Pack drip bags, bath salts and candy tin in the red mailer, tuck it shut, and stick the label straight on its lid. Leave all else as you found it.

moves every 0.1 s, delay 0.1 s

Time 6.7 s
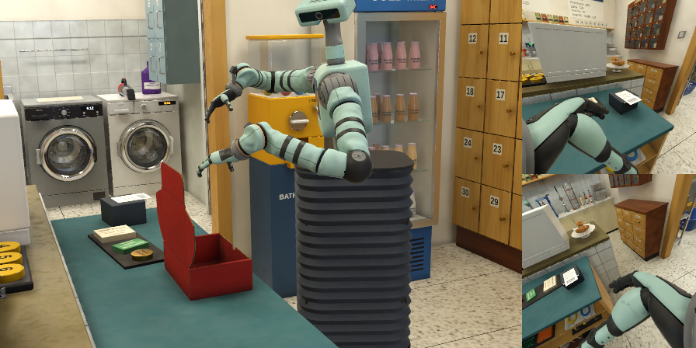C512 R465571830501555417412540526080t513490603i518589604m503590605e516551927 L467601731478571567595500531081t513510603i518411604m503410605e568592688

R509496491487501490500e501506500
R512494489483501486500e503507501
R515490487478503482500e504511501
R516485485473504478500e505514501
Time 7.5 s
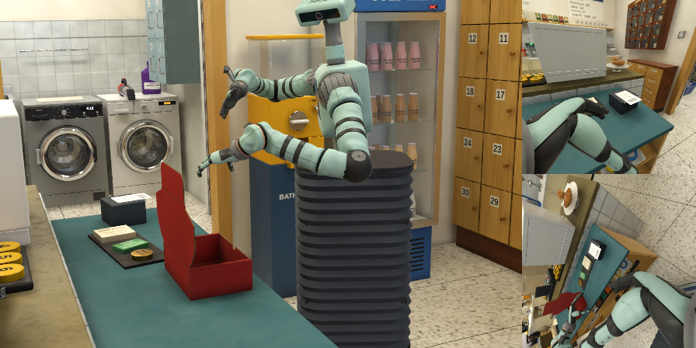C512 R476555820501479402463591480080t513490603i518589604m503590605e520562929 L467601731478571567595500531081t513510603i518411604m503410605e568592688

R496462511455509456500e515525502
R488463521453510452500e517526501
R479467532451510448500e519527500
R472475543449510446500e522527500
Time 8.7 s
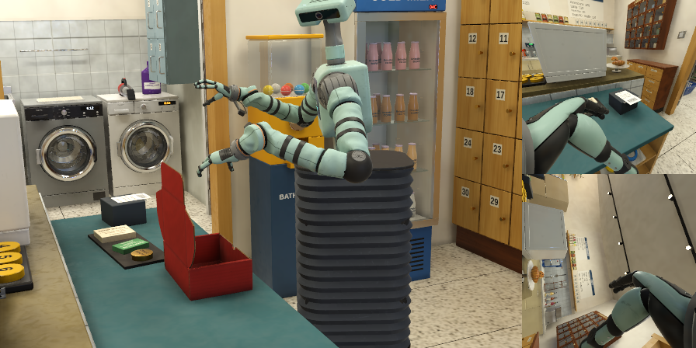C512 R446565879411545492462418457080t513490603i518589604m503590605e552588930 L467601731478571567595500531081t513510603i518411604m503410605e568592688

R518555532455511459500e528512496
R524550524459511462500e526509496
R527543517463510466500e524507496
R529536512468509470500e522505496
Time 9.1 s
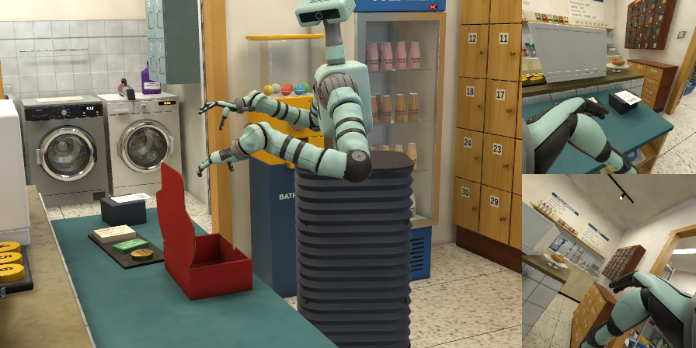C512 R456588890446576463417446512080t513490603i518589604m503590605e564593929 L467601731478571567595500531081t513510603i518411604m503410605e568592688

R528529508473508473500e520503497
R526522504477507477500e516501498
R523516503481506481500e514500498
R518512502486504486500e511500499
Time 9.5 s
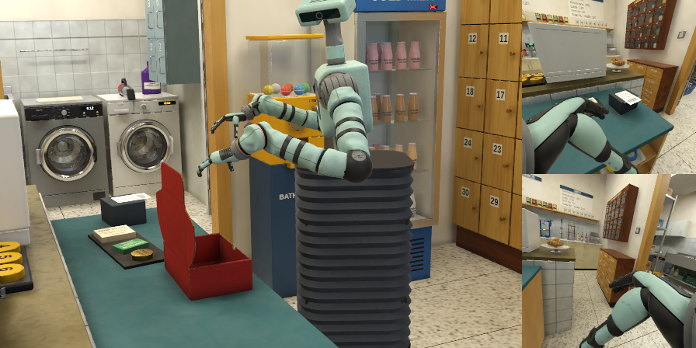C512 R468599892468574441407487534080t513490603i518589604m503590605e572594928 L467601731478571567595500531081t513510603i518411604m503410605e568592688

R513507501490502490500e507500500
R508503500495501494500
R504499500498501498500
hold
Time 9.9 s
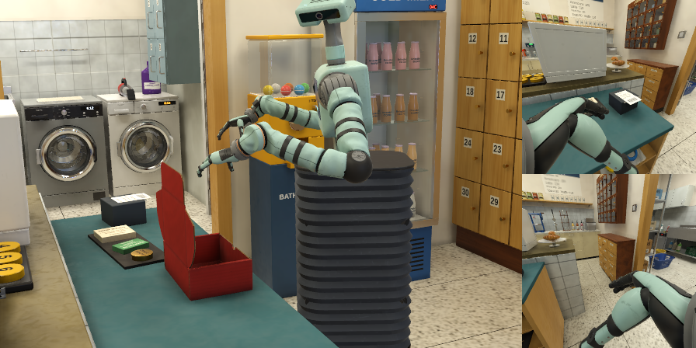C512 R472601892474571434407500537080t513490603i518589604m503590605e574594928 L467601731478571567595500531081t513510603i518411604m503410605e568592688

hold
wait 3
R501497500
hold
hold
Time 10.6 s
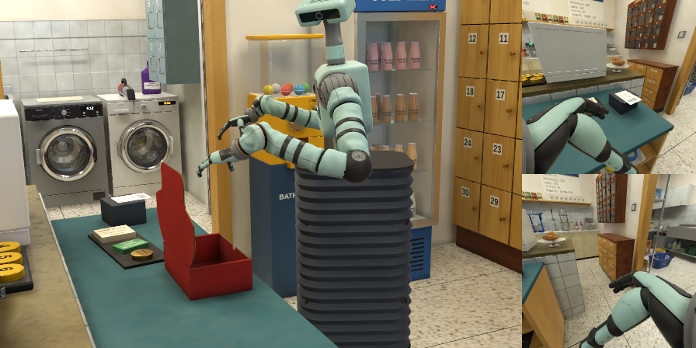C512 R472601892473571434407500538080t513490603i518589604m503590605e574593928 L467601731478571567595500531081t513510603i518411604m503410605e567592688

hold
B500501501
B501506502
B502513505
R501498497 B504521508
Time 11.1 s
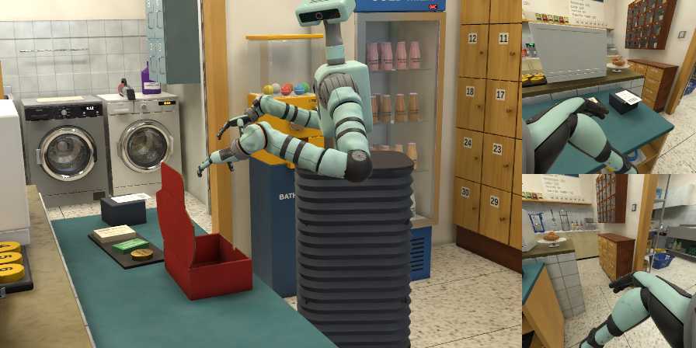C512 R472601890474570434407500537080t513490603i518589604m503590605e573593925 L467601730478571567595500532081t513510603i518411604m503410605e568592685

B505528511
B505535514
B506541517
B507547519
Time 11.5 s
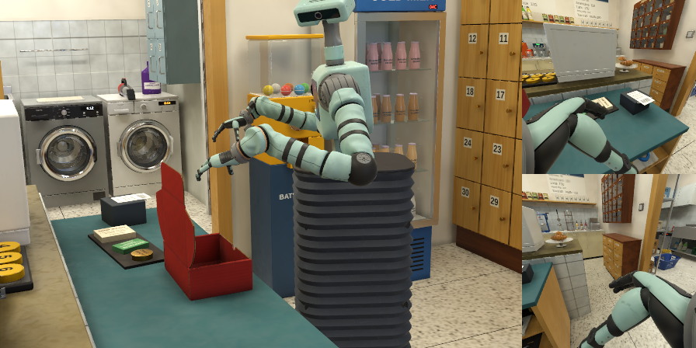C512 R466601872476571433406500534080t513490603i518589604m503590605e565593910 L468601712475571566594500535081t513510603i518411604m503410605e570592670

B508552521
B509557523
B509561524
B510564525
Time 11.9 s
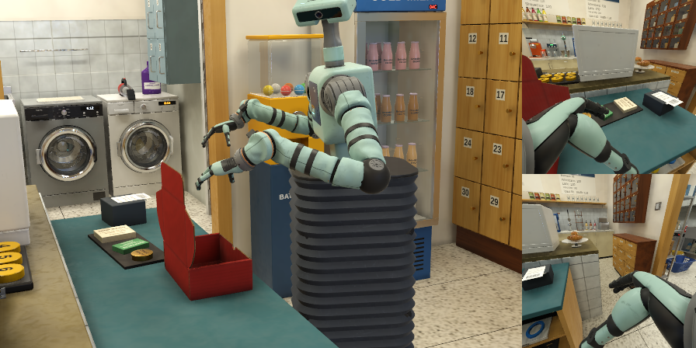C512 R458601842481570432404500527080t513490603i518589604m503590605e554593885 L470601681471571564591500541081t513510603i518411604m503410605e576592646

B510567527
B510569528
B510570528
B510570528
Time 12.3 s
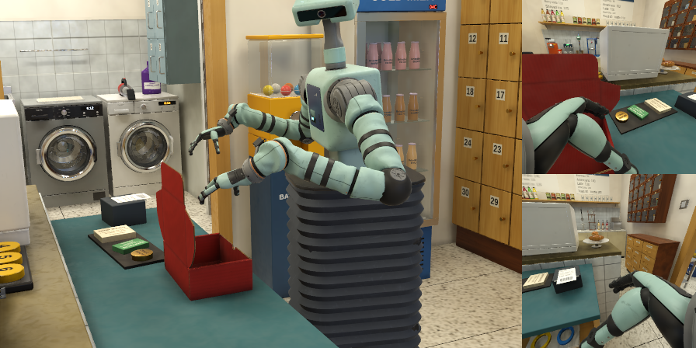C512 R451601802487571430402500519080t513490603i518589604m503590605e543593852 L476601643466571562587500549081t513510603i518411604m503410605e584592616

B510569528
B510569527
B510567526
B510563525
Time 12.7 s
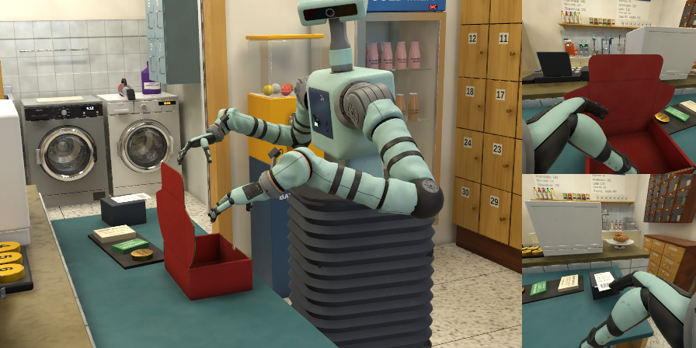C512 R447601760492571430401500511080t513490603i518589604m503590605e535593819 L486601605461571559583500556081t513510603i518411604m503410605e596592587

B509559524
B508555522
B507550520
B507545518
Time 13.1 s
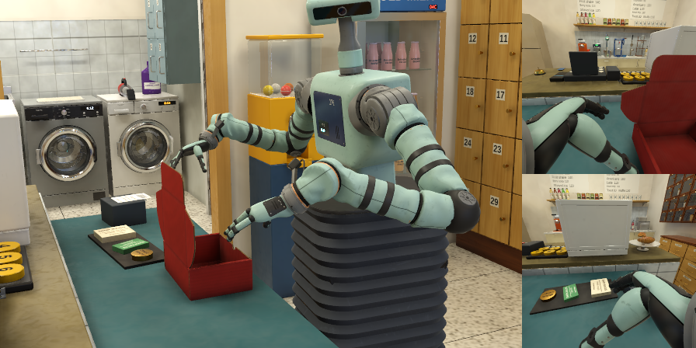C512 R446601726497571429400500504080t513490603i518589604m503590605e530593792 L496601573456570556579500562081t513510603i518411604m503410605e607592565

B506538516
B505531513
B504525510
B503518507
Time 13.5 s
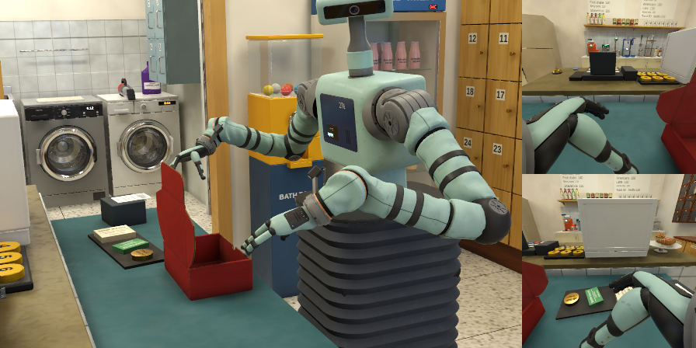C512 R447601704501571429400500499080t513490603i518589604m503590605e528593776 L504601554454570554576500565081t513510603i518411604m503410605e614592552

B502511504
hold
hold
hold
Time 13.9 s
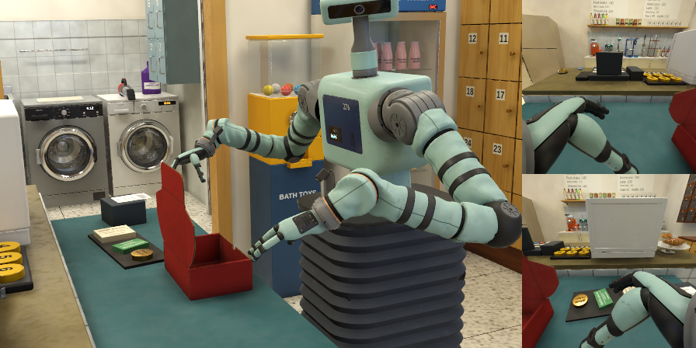C512 R448601699501571429400500498080t513490603i518589604m503590605e527593773 L506601549453570553575500566081t513510603i518411604m503410605e615592549

hold
hold
hold
hold
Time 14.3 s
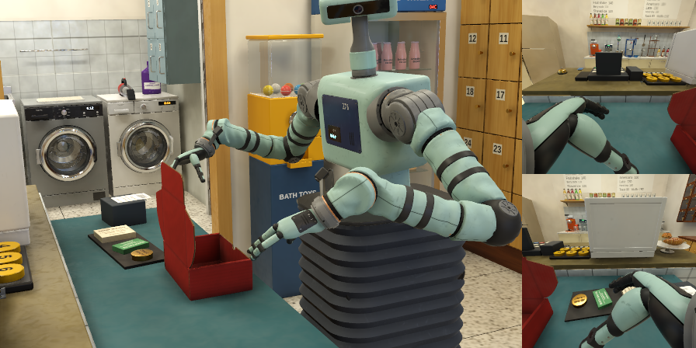C512 R448601699501571429400500498080t513490603i518589604m503590605e527593773 L506601549453571553575500566081t513510603i518411604m503410605e615592549

hold
hold
Rt500499499i500502499
Rt500493497i500509496m500505498
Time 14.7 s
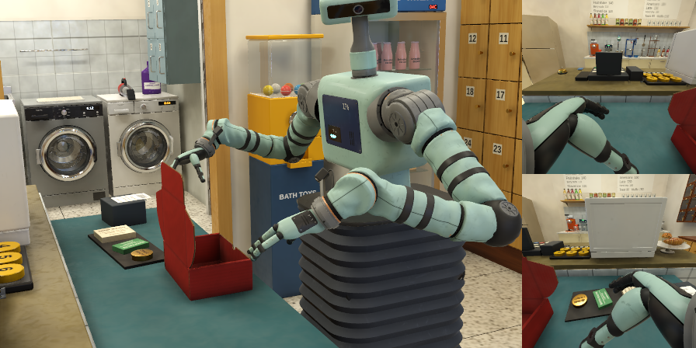C512 R448601699501571429400500498080t513490603i518589604m503590605e527593773 L506601550453571553575500566081t513510603i518411604m503410605e615592549

Rt500486493i500515492m500513493
Rt499483489i500519487m500518488
Rt499486489i500514489m500512490
Rt500492492i500510491m500509492
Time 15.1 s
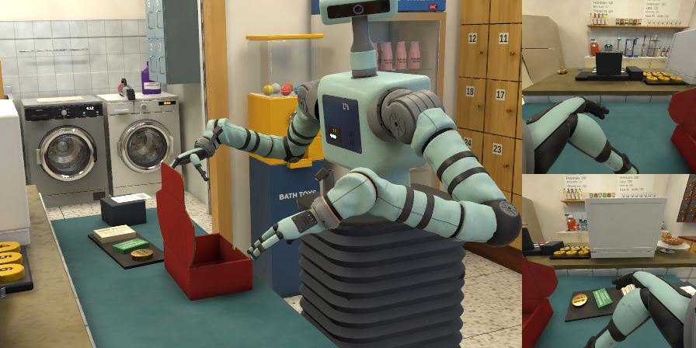C512 R448601699501571429400500498080t512474595i518604597m503604597e527593773 L506601549453571553575500566081t513510603i518411604m503410605e615592549

Ri500507493
Ri500505494
Rt500499499i500504495
Ri500503496
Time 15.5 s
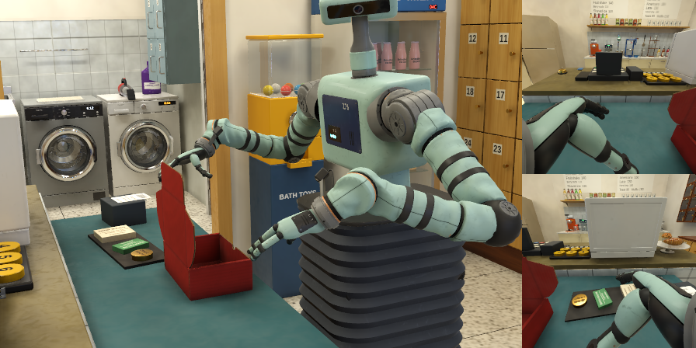C512 R448601699501571429400500498080t513469589i517610592m503610591e527593773 L506601549453571553575500566081t513510603i518411604m503410605e615592549

Ri501502496
hold
hold
R494502502501504500500t500502502i500489507m500498502
R487505504503509499500t500508507i500487510m500492507
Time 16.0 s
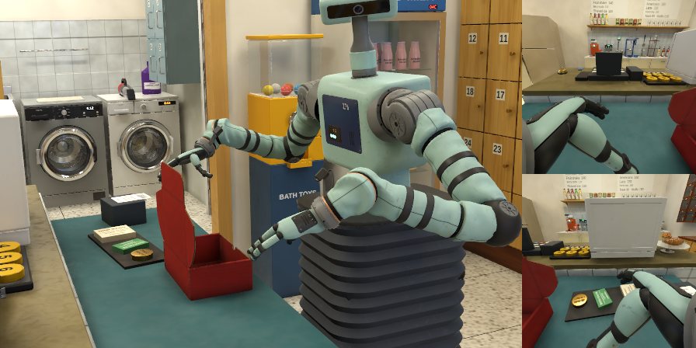C512 R447601699501571429400500499080t513469589i518611589m503610591e527594772 L506601549453571553575500566081t513510603i518411604m503410605e615592549

R481508505504514499500t500511509i500487509m500488509
R477510506504516499500t500510507i500492505m500488508
R476511506505517499500i500495503m500494503
R476511506505517499500t500504502i500496502m500495503
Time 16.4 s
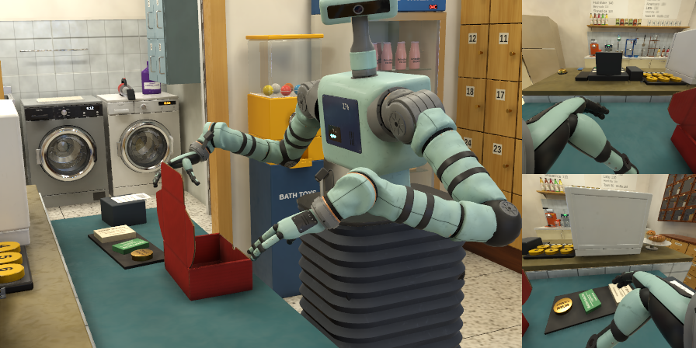C512 R437606701488575435402502519080t513479598i518597600m503598600e522598767 L506601549453571553575500566081t513510603i518411604m503410605e615592549

R475510506505517499500t500505503i500498502
R475510506505518498500t500503502i500496502m500497502
R476511506505518498500t500496498i500500501m500499501
R475512506506517499500t500501500
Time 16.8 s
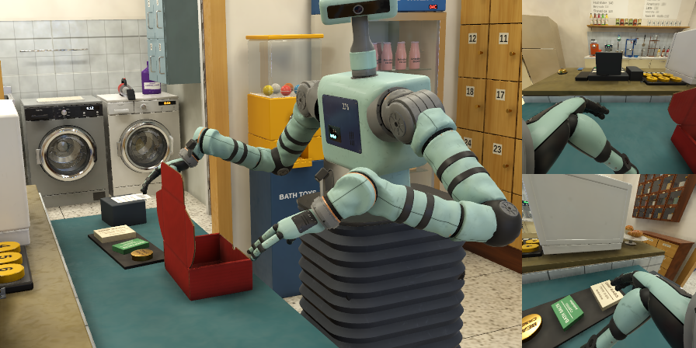C512 R426612704475580445410502544080t513484601i518593602m503594603e514603757 L506601549453571553575500566081t513510603i518411604m503410605e615592549

R475511506506517499500i500501499
R475511506505518499500i500499500
R475511506505518499500
R475511505506517499500
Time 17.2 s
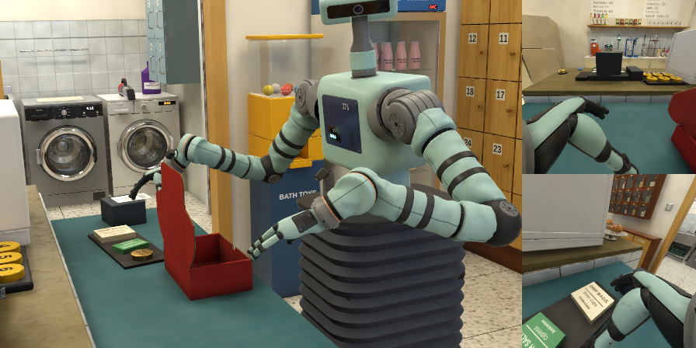C512 R414618707464584459425500566080t512485601i518593602m503594603e506606745 L506601549453571553575500566081t513510603i518411604m503410605e615592550

R475511505506517499500
R476511505505517499500
R480509505504514499500
R485506504503510499500
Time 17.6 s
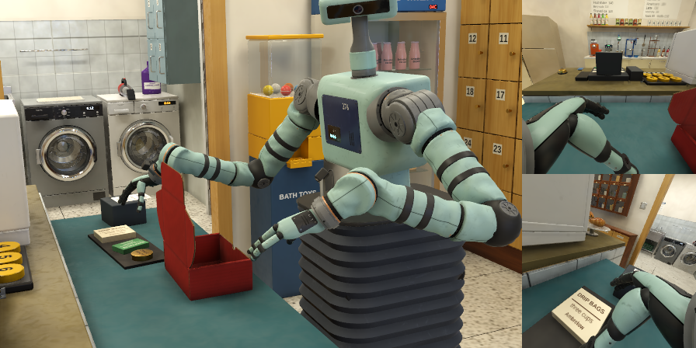C512 R403623709458587475443495582080t513485601i518594602m503594603e498605734 L506601549453571553575500566081t513510603i518411604m503410605e615592550

R492502503502506500500
hold
hold
hold
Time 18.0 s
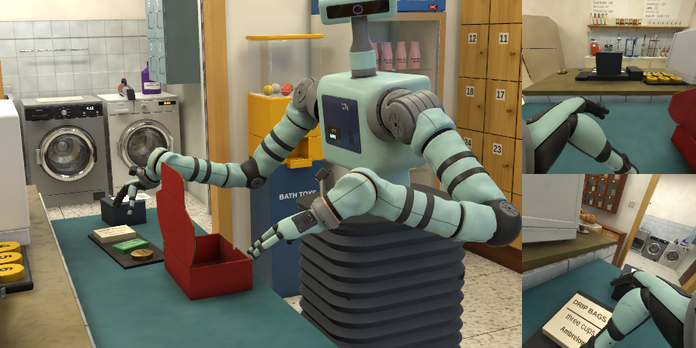C512 R399624710457588481449494586080t513485601i518594602m503594603e496605731 L506601549453571553575500566081t513510603i518411604m503410605e615592550

R496507498
R492516496
R489521494500501500500
R488522494
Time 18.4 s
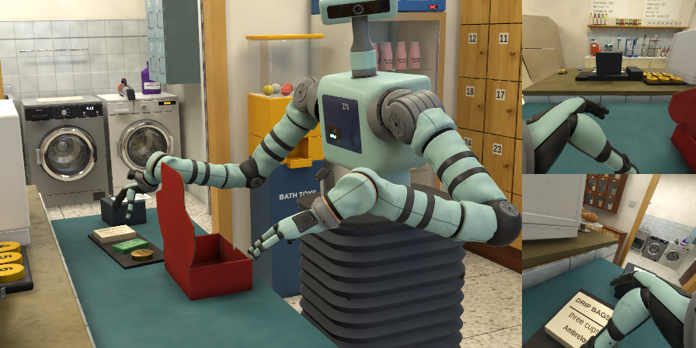C512 R397629708457588481449493586080t512485601i518594602m503594603e494604729 L506601549453571553575500566081t513510603i518411604m503410605e615592550

R491520496e491494495
R494516497
R496513499
R498511499
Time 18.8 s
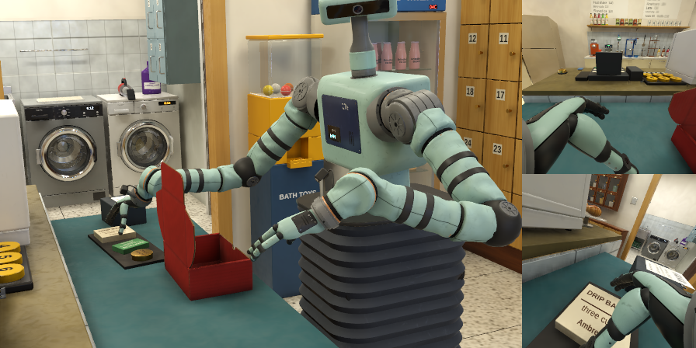C512 R393638706456588482450493586080t513485601i518594602m503594603e491602726 L506601549453571553575500566081t513510603i518411604m503410605e615592550

R499506499
R500501500
hold
Rt500502501i500496502m500497501
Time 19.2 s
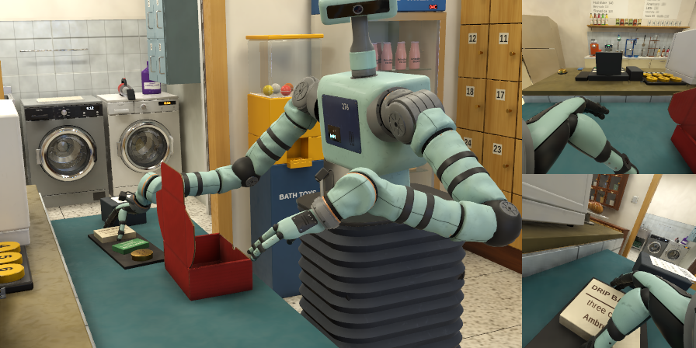C512 R392641706456588481450493586080t513485601i518594602m503594603e491602726 L506601549453571553575500566081t513510603i518411604m503410605e615592550

R501499501t500507503i500491503m500491502
Rt500511504i500488503m500488502
Ri500490502m500490502
Rt500496499i500497501m500490501
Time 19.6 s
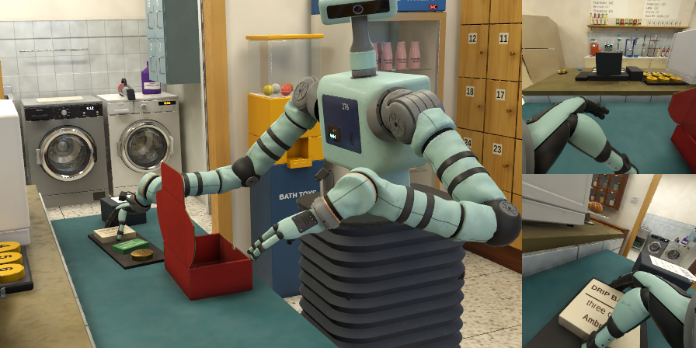C512 R392641706456588481450493586080t512490603i518585605m503585605e491602726 L506601549453571553575500566081t513510603i518411604m503410605e615592550

Rt500507502i499492502m500497501
Rt500520503i499485502m500495500
Rt501532503i499480502m500493500
Rm500491500
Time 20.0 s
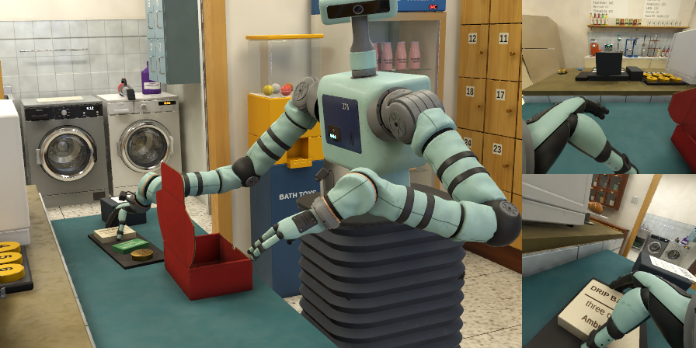C512 R392641706456588481450493586080t513491603i518584605m503584605e491602726 L506601549453571553575500566081t513510603i518411604m503410605e615592550

Rt500531503i499476500m500487499
Rm500486499
hold
hold
R501489500
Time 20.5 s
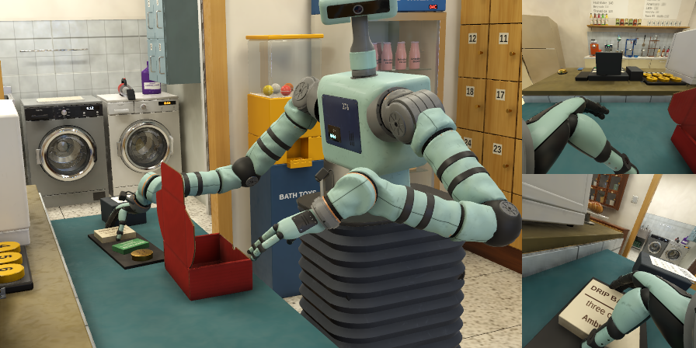C512 R392641706456588481450494586079t513491603i517582605m503583605e491602726 L506601549453571553575500566081t513510603i518411604m503410605e615592550

R501478500
R505473498500498500500
R512472494500494500500
R522476489500489500500e513507515
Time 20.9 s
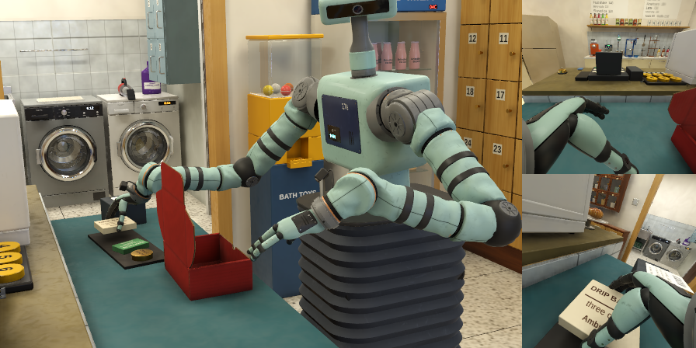C512 R395631704457588479446494584079t512491603i517582605m503582605e493603728 L506601549453571553575500566081t513510603i518411604m503410605e615592550

R531483483500484500500e519509520
R535487480500481500500e521509520
R536488480500480500500e520507519
R536488479500480499500e518505519
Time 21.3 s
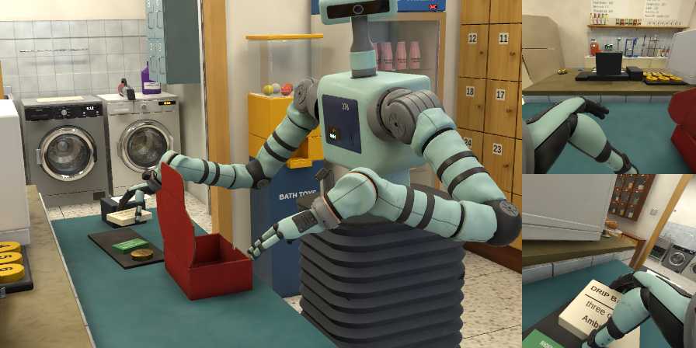C512 R409625696464588469426493567079t512491603i517582605m503582605e501607737 L506601549453571553575500566081t513510603i518411604m503410605e615592550

R536489478499480499500e516503518
R536489479499481499500e515501518
R536489479499481500500e513499517
R536488479500480500500
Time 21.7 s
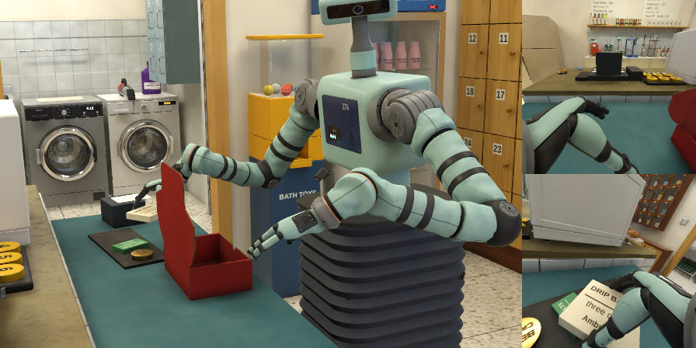C512 R425620687474588460410493543079t512491603i517582605m503582605e508608745 L506601549453571553575500566081t513510603i518411604m503410605e615592549

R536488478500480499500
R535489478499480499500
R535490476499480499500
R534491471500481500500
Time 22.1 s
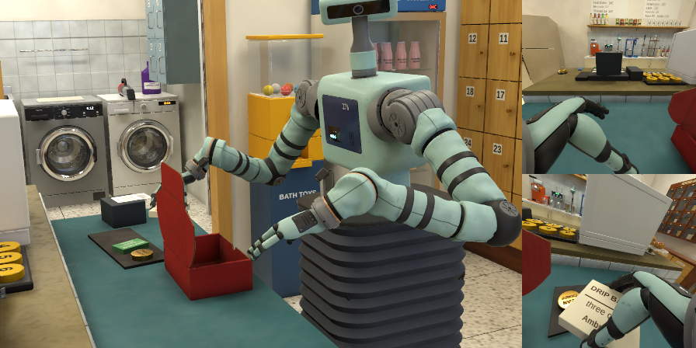C512 R441616677487588455401493515079t512491603i517582605m503582605e511606750 L506601549453571553575500566081t513510603i518411604m503410605e615592549

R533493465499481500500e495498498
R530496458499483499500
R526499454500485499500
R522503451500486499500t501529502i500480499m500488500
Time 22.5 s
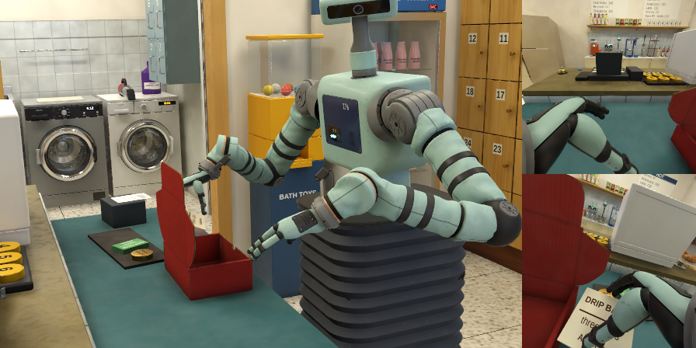C512 R455614659499588453401493490042t512514607i517564606m503572605e508608744 L506601549453571553575500566081t513510603i518411604m503410605e615592549

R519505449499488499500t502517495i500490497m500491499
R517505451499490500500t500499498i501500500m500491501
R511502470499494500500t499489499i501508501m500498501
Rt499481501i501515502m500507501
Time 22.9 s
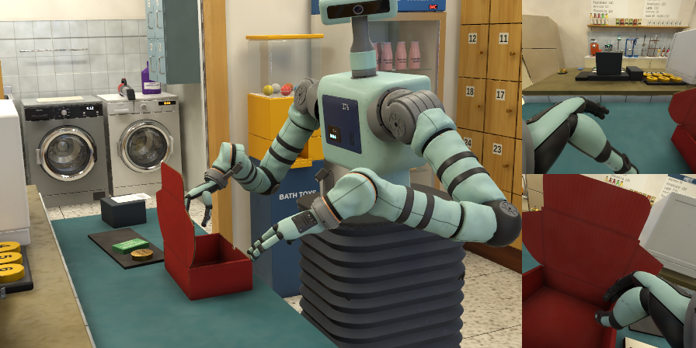C512 R462617640506588453403494476028t513521605i518560605m503563605e505611731 L506601549453571553575500566081t513510603i518411604m503410605e615592549

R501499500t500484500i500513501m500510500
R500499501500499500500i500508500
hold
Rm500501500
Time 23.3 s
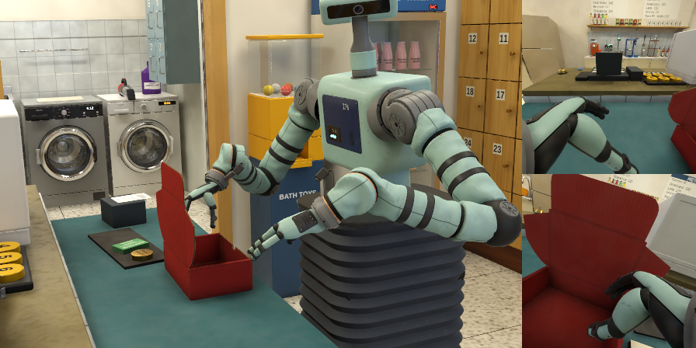C512 R462617640506588453403494475054t513506605i518572606m503573605e504610731 L506601549453571553575500566081t513510603i518411604m503410605e615592550

R500498503t500496500i500504500m500504500
R498497511t500491500i500509500m500509500
R494496520500499500500t500486499i500511500m500514500
R491495530500498500500t500484496i500516496m500516498
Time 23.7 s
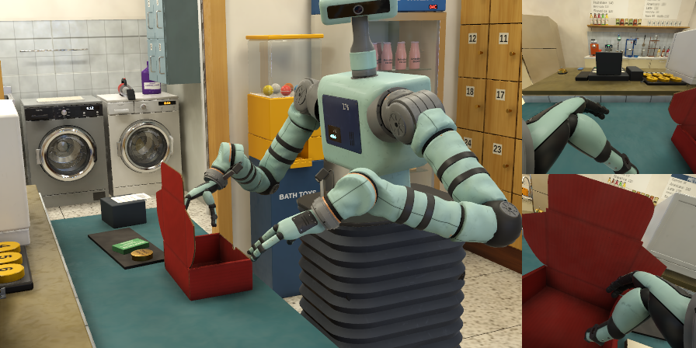C512 R461616644507588453404494474072t513497605i518581606m503582606e504609735 L506601549453570553575500566081t513510603i518411604m503410605e615592550

R488495539500498500500t500488496i500512496m500512497
R487495543500497500500
R487498544500496500500m500503499
R487504544499495500500
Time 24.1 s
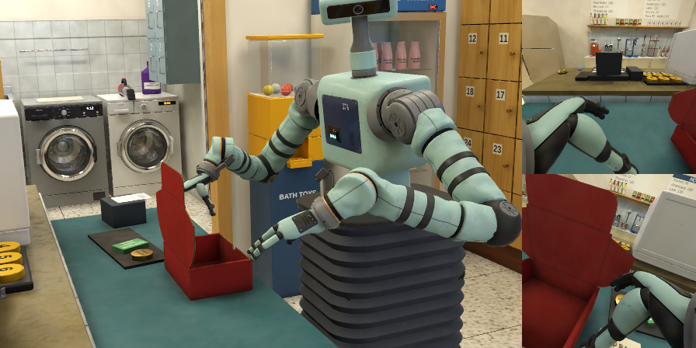C512 R455615662509588454405494470080t513486601i518593602m503594603e506602752 L506601549453571553575500566081t513510603i518411604m503410605e615592550

R488512542500494500500
R491520536500494500500
R494523528500494500500
R496520519500495500500
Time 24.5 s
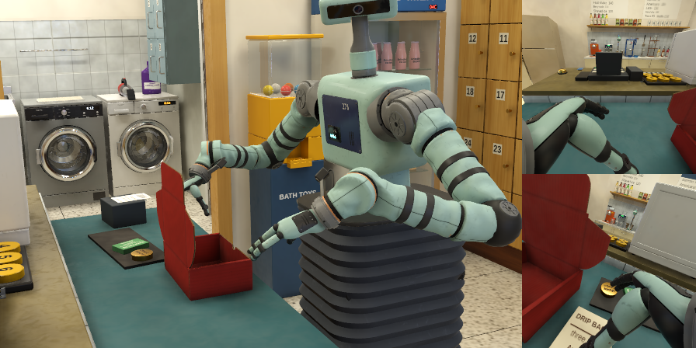C512 R450623677513588454408494461080t513485601i518593602m503594603e511595764 L506601550453571553575500566081t513510603i518411604m503410605e615592549

R498514512500496500500
R500506505
hold
hold
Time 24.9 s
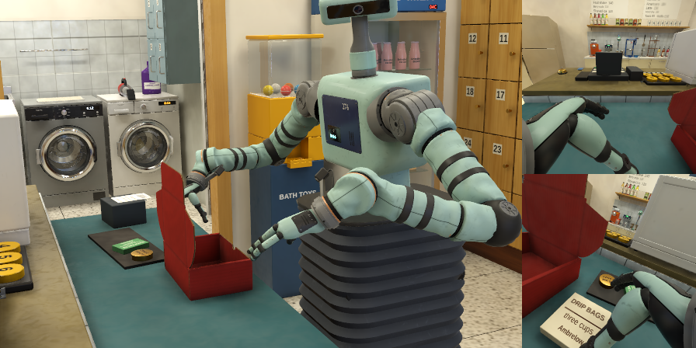C512 R449627680515588455410494458080t513485601i518593602m503594603e512594766 L506601549453571553575500566081t513510603i518411604m503410605e615592549

R503506495
R506515490
R507520487
R507522486
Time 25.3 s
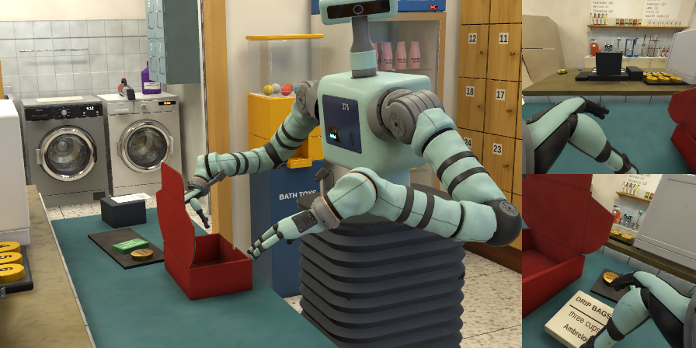C512 R451633677515588455410494458080t513485601i518593602m503594603e514598762 L506601549453571553575500566081t513510603i518411604m503410605e615592549

R506520489
R504516493
R503514495
R503512497
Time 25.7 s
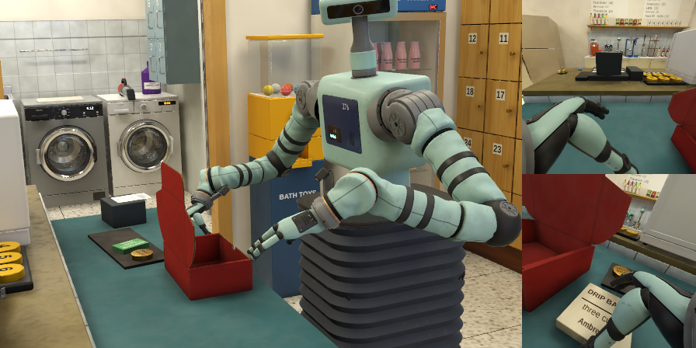C512 R453641673515588455410494458080t513485601i518593602m503594603e516603758 L506601549453571553575500566081t513510603i518411604m503410605e615592549

R502506498
hold
hold
R501499501t500503501i500498501m500497501
Rt500508503i500493503m500492502
